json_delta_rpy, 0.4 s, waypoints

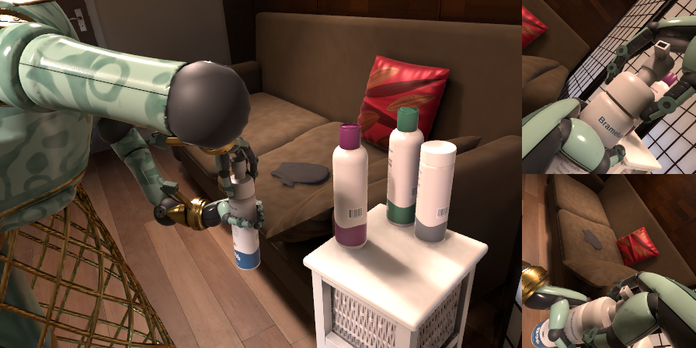R 338 -98 834, 4 -4 -100, 80 60 1, 39, tips 17 12 105, 18 64 105, 3 63 105. L 343 -134 774, 15 -99 2, -99 -15 -1, 3, tips 14 -26 101, 18 -47 102, 3 -37 102. Camera 125 -667 1162, 36 81 -46, 88 -46 -11

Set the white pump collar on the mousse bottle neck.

{"right": {"position": {"x": -0.4, "y": 2.7, "z": -2.3}, "rotation": {"roll": -2.6, "pitch": 1.4, "yaw": -45.6}, "grip": 0.29, "thumb": {"thumb_x": 2.8, "thumb_y": 25.0, "thumb_z": -6.0}, "index": {"index_x": -0.9, "index_y": -16.8, "index_z": -4.1}, "middle": {"middle_x": 0.8, "middle_y": -9.0, "middle_z": -2.7}}, "left": {"position": {"x": 1.7, "y": 0.7, "z": 0.1}, "rotation": {"roll": 0.3, "pitch": 0.4, "yaw": -0.1}, "grip": 0.00, "thumb": {"thumb_x": 2.8, "thumb_y": -21.9, "thumb_z": -8.3}, "index": {"index_x": -0.6, "index_y": 9.8, "index_z": -3.5}, "middle": {"middle_x": 1.7, "middle_y": 5.9, "middle_z": -2.9}}}
